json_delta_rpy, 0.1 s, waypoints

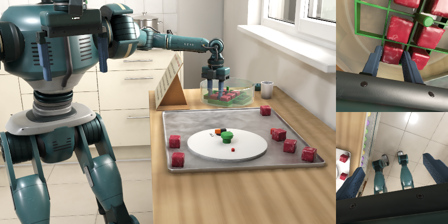R 471 -95 327, 0 0 -100, 0 -100 0, 110. L 13 676 38, 1 0 -100, 93 36 0, 38. Base. Camera 1234 -374 492, -79 52 -31, 56 83 -2

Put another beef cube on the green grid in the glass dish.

{"right": {"position": {"x": 0.1, "y": 0.2, "z": 0.4}}, "left": {"position": {"x": 2.4, "y": 0.6, "z": 37.4}, "rotation": {"roll": 0.0, "pitch": -0.2, "yaw": 0.7}, "grip": 0.35}, "base": {"forward": 0.3, "left": 0.3, "turn_left": -0.1}}
